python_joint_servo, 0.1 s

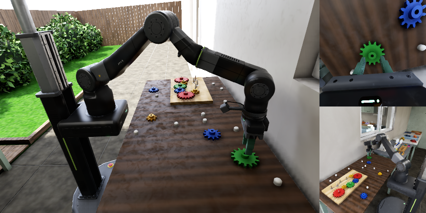R joints 22 68 41 0 70 -10, 691 -320 59, 0 0 -100, 20 98 0, 44. Torso joints 462. Base. Camera 441 -816 490, -8 89 -46, 100 4 -8
arm.servo_j([0.377, 1.194, 0.723, 0.002, 1.227, -0.174])
arm.gripper.move(0.044)
torso.move(0.462)
base.move(0.000, 0.000, 0.000)

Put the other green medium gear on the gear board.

arm.servo_j([0.374, 1.192, 0.727, 0.002, 1.224, -0.171])
